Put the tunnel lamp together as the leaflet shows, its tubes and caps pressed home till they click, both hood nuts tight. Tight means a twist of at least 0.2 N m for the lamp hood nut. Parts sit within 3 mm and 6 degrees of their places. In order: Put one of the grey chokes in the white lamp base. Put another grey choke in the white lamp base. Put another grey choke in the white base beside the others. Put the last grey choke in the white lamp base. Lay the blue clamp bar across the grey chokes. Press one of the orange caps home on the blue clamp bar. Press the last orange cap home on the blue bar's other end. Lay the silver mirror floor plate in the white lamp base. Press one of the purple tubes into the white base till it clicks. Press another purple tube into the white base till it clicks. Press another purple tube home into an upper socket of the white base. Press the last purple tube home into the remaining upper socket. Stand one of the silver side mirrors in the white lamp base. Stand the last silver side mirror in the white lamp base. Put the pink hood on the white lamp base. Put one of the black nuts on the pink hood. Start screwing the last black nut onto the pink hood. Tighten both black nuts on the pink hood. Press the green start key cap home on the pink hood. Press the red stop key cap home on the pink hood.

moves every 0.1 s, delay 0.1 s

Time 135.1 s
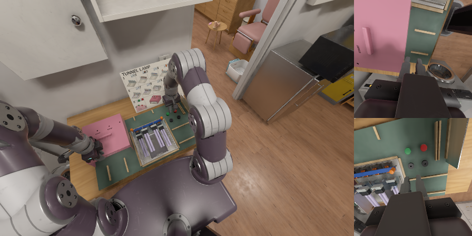C558 R495673376500600499589501545018e509563332 L407667295500600499545499411018e423546270

R536510542
R536509542
R533509538
R529508533
R521505524
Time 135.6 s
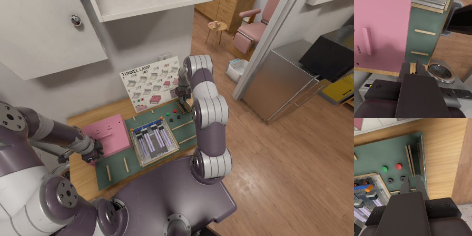C558 R513678397500600499589501545018e519575345 L407667295500600499545499411018e423546270

R513503514
R506501506
R502500501501500499500
hold
hold
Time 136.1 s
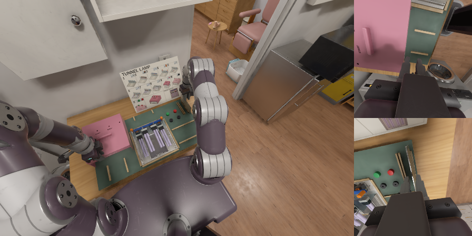C558 R518679403501600500589499545018e522580348 L407667295500600499545499411018e423546270

hold
hold
R499499499
hold
R499498498
hold
